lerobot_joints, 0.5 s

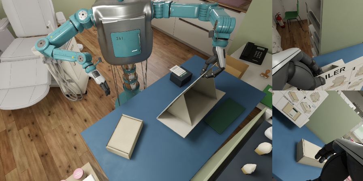R joints 56 64 -70 131 35 -52 48, 438 -179 182, 20 11 -97, 86 46 22, 58, tips 15 10 124, 21 83 126, 5 83 125. L joints 104 56 -87 76 94 -71 69, 589 325 359, 2 -62 -78, -79 -49 37, 0, tips 15 -40 124, 22 -52 124, 4 -52 125. Torso joints 422. Base. Camera 1061 -43 898, -63 5 -77, 15 99 -6
{"right_j1.pos": 56.4, "right_j2.pos": 64.1, "right_j3.pos": -69.5, "right_j4.pos": 131.0, "right_j5.pos": 35.3, "right_j6.pos": -51.8, "right_j7.pos": 48.3, "right_grip.pos": 61, "right_thumb_x.pos": 15.2, "right_thumb_y.pos": 10.3, "right_thumb_z.pos": 124.0, "right_index_x.pos": 21.2, "right_index_y.pos": 83.5, "right_index_z.pos": 125.7, "right_middle_x.pos": 4.5, "right_middle_y.pos": 83.3, "right_middle_z.pos": 125.3, "left_j1.pos": 103.7, "left_j2.pos": 55.7, "left_j3.pos": -86.9, "left_j4.pos": 76.2, "left_j5.pos": 93.7, "left_j6.pos": -70.8, "left_j7.pos": 69.4, "left_grip.pos": 0, "left_thumb_x.pos": 15.2, "left_thumb_y.pos": -39.9, "left_thumb_z.pos": 123.7, "left_index_x.pos": 21.7, "left_index_y.pos": -51.8, "left_index_z.pos": 124.4, "left_middle_x.pos": 4.1, "left_middle_y.pos": -52.5, "left_middle_z.pos": 124.7, "t1.pos": 422.0, "forward.pos": 0.0, "left.pos": 0.0, "turn_left.pos": 0.0}

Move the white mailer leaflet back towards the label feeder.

{"right_j1.pos": 56.4, "right_j2.pos": 64.3, "right_j3.pos": -69.5, "right_j4.pos": 130.8, "right_j5.pos": 35.4, "right_j6.pos": -51.5, "right_j7.pos": 48.1, "right_grip.pos": 60, "right_thumb_x.pos": 15.3, "right_thumb_y.pos": 10.4, "right_thumb_z.pos": 124.0, "right_index_x.pos": 21.3, "right_index_y.pos": 83.4, "right_index_z.pos": 125.7, "right_middle_x.pos": 4.6, "right_middle_y.pos": 82.9, "right_middle_z.pos": 125.5, "left_j1.pos": 103.8, "left_j2.pos": 55.5, "left_j3.pos": -86.9, "left_j4.pos": 76.0, "left_j5.pos": 93.7, "left_j6.pos": -71.0, "left_j7.pos": 69.5, "left_grip.pos": 0, "left_thumb_x.pos": 18.5, "left_thumb_y.pos": -66.6, "left_thumb_z.pos": 110.7, "left_index_x.pos": 19.7, "left_index_y.pos": -36.2, "left_index_z.pos": 116.8, "left_middle_x.pos": 5.0, "left_middle_y.pos": -42.4, "left_middle_z.pos": 119.6, "t1.pos": 422.1, "forward.pos": -87.0, "left.pos": 88.3, "turn_left.pos": -0.1}
